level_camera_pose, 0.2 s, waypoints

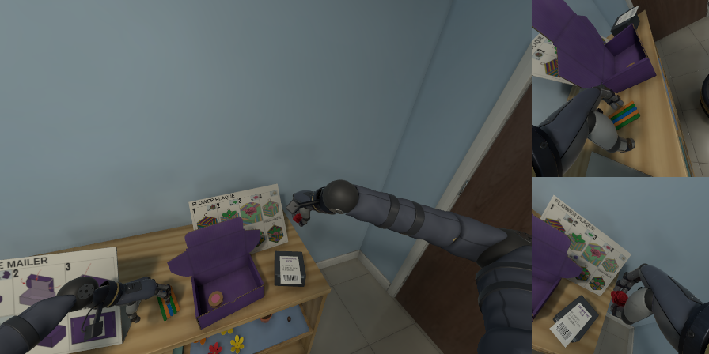R 107 396 444, -5 98 17, -29 -18 94, 21, tips 14 26 124, 23 62 125, 6 64 125, -10 41 59, -21 40 54. L -368 652 299, 0 100 0, -75 0 -66, 70, tips 15 -5 124, 24 -89 126, 6 -89 125, -10 -40 66, -22 -39 60. Base. Camera 725, 0 48 88, 100 0 0
R527599361495598517471482594021t500500500i500500500m500500500r500500500l500500500 L408663325500600500425500434070t500500500i500500500m500500500r500500500l500500500 B500500500

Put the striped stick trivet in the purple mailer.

R527599361495598517471482594007t500505499i500499500m500497499l501500500 L408668327500600500425500434070l501499499
